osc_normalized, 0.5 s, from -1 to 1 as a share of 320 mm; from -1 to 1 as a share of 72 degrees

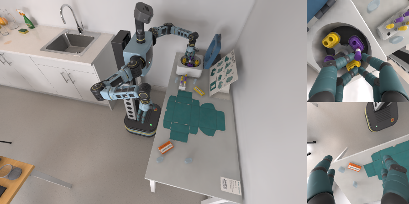R 218 -471 271, 0 0 -100, 34 94 0, 112, tips 19 -66 131, 19 66 131, -19 66 131, -19 -66 131. L 430 334 186, 1 1 -100, -59 -81 -1, 10, tips 19 13 130, 19 -13 130, -19 -4 130, -19 7 130. Base. Camera 403 -987 1094, -16 59 -79, 97 25 -1

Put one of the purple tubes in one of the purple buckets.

[0.000, 0.000, 0.000, 0.000, 0.000, 0.000, -1.00, 0.000, 0.000, 0.000, 0.000, 0.000, 0.000, 0.000, 0.000, 0.000, 0.000, 0.000, 0.000, 0.000, 0.000, -0.127, 0.000, 0.000, 0.000, 1.00, 0.000, 0.000, 0.000, 0.000, 0.000, 0.000, 0.000, 0.000, 0.000, 0.000, 0.000, 0.000, 0.000, 0.000, 0.000]
